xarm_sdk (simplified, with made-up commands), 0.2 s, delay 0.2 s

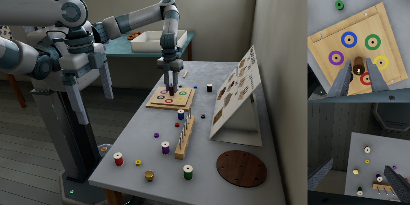R 452 -399 280, 0 0 -100, 0 100 0, 128. L 515 152 59, 0 0 -100, 97 -26 0, 36. Base. Camera 810 -837 583, -33 80 -50, 94 33 -10
right.set_servo_cartesian([451.8, -398.9, 280.0, 179.9, -0.1, -180.0])
right.set_gripper_position(850)
left.set_servo_cartesian([515.0, 152.5, 58.8, 179.9, 0.1, 75.1])
left.set_gripper_position(239)
base.move(0.0, 0.0, 0.0)

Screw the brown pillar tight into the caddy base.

right.set_servo_cartesian([451.8, -399.0, 279.9, 179.9, -0.1, -180.0])
left.set_servo_cartesian([515.1, 152.3, 58.8, 180.0, 0.1, 69.2])
left.set_gripper_position(0)
base.move(0.1, 0.1, 0.0)
